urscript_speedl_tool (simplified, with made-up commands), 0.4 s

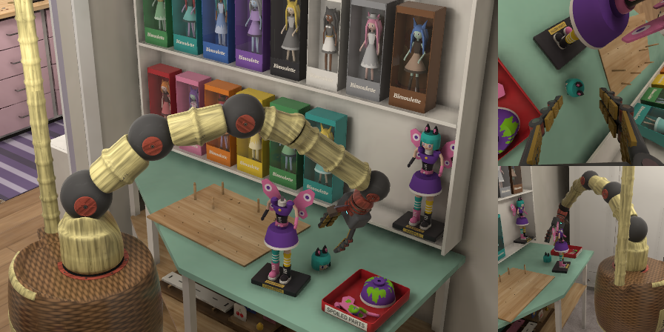R 240 1140 1882, -31 83 47, -35 -56 75, 74. Base. Camera 2064, 0 44 90, 100 1 0

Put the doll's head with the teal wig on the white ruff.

speedl(in_tool([-0.006, -0.035, 0.082, 0.02, -0.04, -0.18]), a=5)
rq_move(111)
set_base([0.000, 0.000, 0.000])
